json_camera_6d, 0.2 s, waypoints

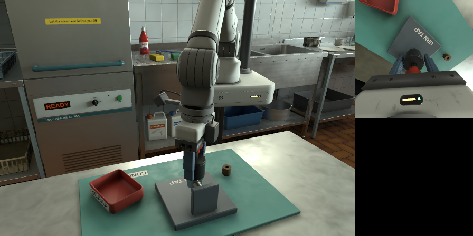R 39 109 586, 0 91 41, 42 -37 83, 55. Base. Camera 439, 1 -91 -40
{"arm": {"position": [0.039, 0.109, 0.586], "rotation": [-0.908, -0.174, 0.381, 0.419, -0.373, 0.828], "gripper": 0.055}, "base": [0.000, 0.000, 0.000]}

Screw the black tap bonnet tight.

{"arm": {"position": [0.039, 0.109, 0.586], "rotation": [-0.911, -0.172, 0.375, 0.413, -0.373, 0.831], "gripper": 0.056}, "base": [0.000, 0.000, 0.000]}
